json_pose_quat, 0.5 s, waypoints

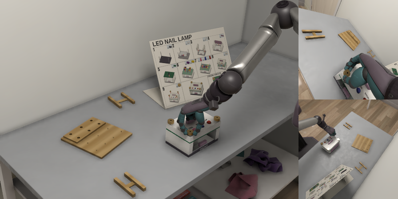R 455 231 107, -2 -1 -100, 90 44 -2, 18, tips 16 30 124, 23 62 125, 7 64 125, -10 41 57, -22 42 51. Base. Camera -275 1161 891, 62 -61 -49, -69 -72 3
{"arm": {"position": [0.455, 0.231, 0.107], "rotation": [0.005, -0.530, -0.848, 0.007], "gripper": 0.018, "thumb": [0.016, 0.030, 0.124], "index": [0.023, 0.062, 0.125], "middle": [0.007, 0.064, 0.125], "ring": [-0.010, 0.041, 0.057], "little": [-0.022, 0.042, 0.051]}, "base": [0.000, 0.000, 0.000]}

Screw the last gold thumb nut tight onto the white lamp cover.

{"arm": {"position": [0.456, 0.231, 0.113], "rotation": [0.002, -0.485, -0.875, 0.000], "gripper": 0.024, "thumb": [0.015, 0.028, 0.124], "index": [0.024, 0.065, 0.125], "middle": [0.006, 0.068, 0.125], "ring": [-0.009, 0.041, 0.057], "little": [-0.021, 0.041, 0.051]}}
